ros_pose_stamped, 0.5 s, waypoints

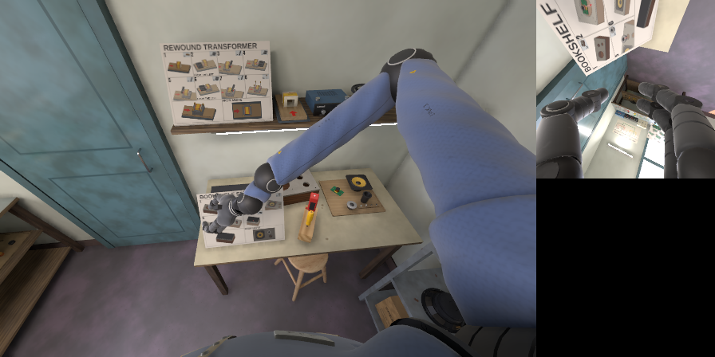R 579 175 1109, 33 63 -70, -93 10 -35, 48, tips 0 -40 177, 15 30 178, -15 30 178. Base. Head -5 45. Camera 139 -12 1749, 70 -7 -71, -10 -100 0
pose: {position: {x: 0.5791, y: 0.1754, z: 1.1086}, orientation: {x: -0.662, y: 0.642, z: 0.110, w: 0.372}}
gripper: {position: 0.0481}
thumb: {thumb_x: 0.0000, thumb_y: -0.0401, thumb_z: 0.1768}
index: {index_x: 0.0152, index_y: 0.0305, index_z: 0.1781}
middle: {middle_x: -0.0152, middle_y: 0.0305, middle_z: 0.1781}
base: {forward: 0.0000, left: 0.0000, turn_left: 0.000}
head: {pan: -0.096, tilt: 0.789}

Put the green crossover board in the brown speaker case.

pose: {position: {x: 0.5613, y: 0.1424, z: 1.0662}, orientation: {x: -0.266, y: 0.880, z: 0.204, w: 0.336}}
gripper: {position: 0.0257}
thumb: {thumb_x: 0.0000, thumb_y: -0.0215, thumb_z: 0.1737}
index: {index_x: 0.0152, index_y: 0.0196, index_z: 0.1757}
middle: {middle_x: -0.0152, middle_y: 0.0196, middle_z: 0.1757}
